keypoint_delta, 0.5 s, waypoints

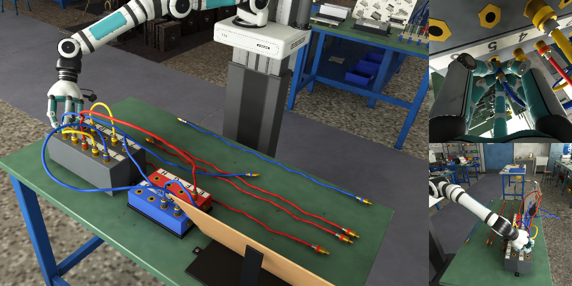R -438 653 978, 0 77 -64, -6 -64 -77, 13, tips 0 -21 143, 16 -6 147, 8 10 145, -6 8 145, -12 -4 146. Base. Camera 798, 4 57 82, 100 -6 0

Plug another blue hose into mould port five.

R501514501499503504499498497t500521487i461513466m479472470r522471468l537512466
